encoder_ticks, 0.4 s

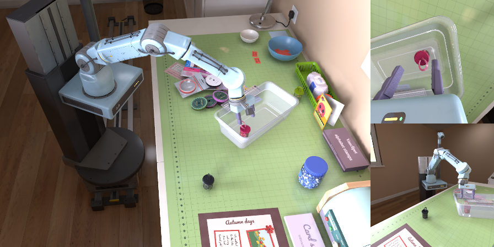R joints 6 55 18 68 -51 53 -137, 765 2 132, 31 -18 -93, -51 -86 0, 62. Torso joints 479. Base. Camera 925 -927 1141, -27 61 -75, 92 40 0
2111,2672,2248,2820,1467,2655,484,62,479,0,0,2048

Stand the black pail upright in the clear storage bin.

2210,2615,2258,2895,1484,2609,443,62,479,0,0,2048
